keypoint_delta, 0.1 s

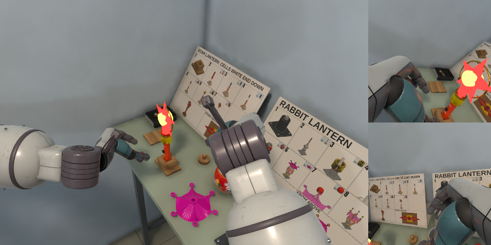R 101 482 567, -37 72 59, 84 0 54, 59, tips 21 18 153, 30 97 154, 6 97 154. L -139 606 653, 64 65 41, 54 0 -84, 38, tips 21 -18 153, 21 -98 155, 9 -54 93. Base. Camera 770, 0 61 79, 100 0 0

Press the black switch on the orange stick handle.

done
